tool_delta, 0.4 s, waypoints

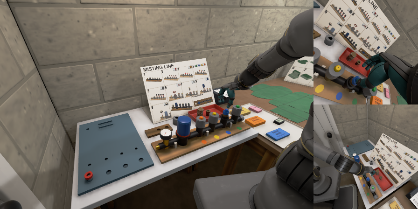R 291 315 548, 0 100 0, -20 0 98, 36, tips 13 15 104, 20 64 106, 5 64 105. Camera 1283, -1 50 87, 100 3 0

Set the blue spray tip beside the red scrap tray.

R487493508500500500499t500499500i500499499m500499500
